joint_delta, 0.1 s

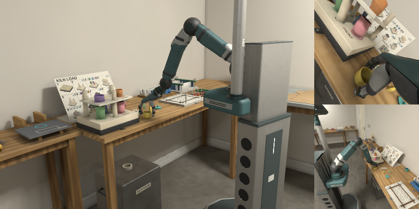R joints -29 44 115 -20 0, 536 285 835, 6 3 -100, 87 49 7, 70, tips 16 5 124, 21 90 126, 4 89 126. Torso joints 650. Base. Camera -866 1154 1326, 80 -54 -25, -57 -82 -3

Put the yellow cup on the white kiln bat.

R500500500499500498t500503500i500499500m500498500 B500500500
